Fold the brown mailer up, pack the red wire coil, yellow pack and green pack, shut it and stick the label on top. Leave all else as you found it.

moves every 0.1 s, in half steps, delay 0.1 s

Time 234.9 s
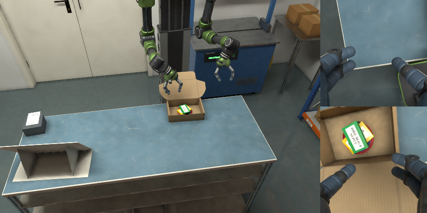C544 R517769569517597485401517500053t500464645i512534647m488534647e475724662 L605762588518590460404525512054t500536645i512465647m488465646e577723685

R481484512497510494500 L453498498505462534500
R481484512496510496500 L455498499505462534500
R480484514496510496500 L455498499505462534500
R480484514496510496500 L455498499503460535500
R480484514497510494500 L453498498503460535500
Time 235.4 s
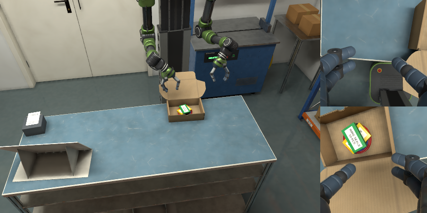C544 R514765571519596481402521506053t500464645i512534647m488534647e475723668 L595762587506594467401501485054t500536645i512465647m488465646e577723687

R481484512497510494500 L452498499505462534500
R481484512497510494500 L453500500505462534500
R483486511496508496500 L456500500504464533500
R486490508497506497500 L469500499502474523500
R491494505 L482498501501486513500
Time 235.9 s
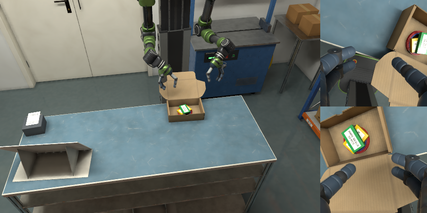C544 R510762573522595478404525512053t500464645i512534647m488534647e476721673 L585762587491595470411479459054t500536645i512465647m488465646e577721691

hold
hold
hold
hold
hold
